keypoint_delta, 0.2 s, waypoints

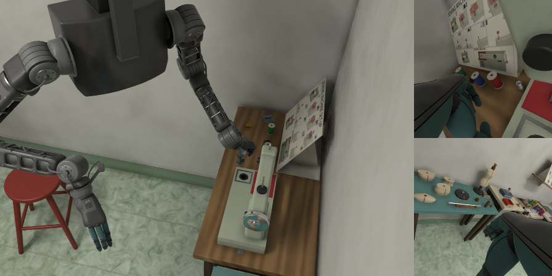R -315 1086 736, 0 100 0, 52 0 -86, 96, tips 15 -12 123, 21 106 124, 4 106 125, -13 107 122. L 192 1288 1248, 2 100 0, -68 1 -73, 19, tips 17 -23 107, 17 -70 107, 6 -43 74, -10 -40 66. Base. Camera 1355, 1 68 73, 100 -2 0

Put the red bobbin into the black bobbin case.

R500500500500500499500500499 L508505535502500504496500497t501500500i500502500m500500500r500500500 B500500500
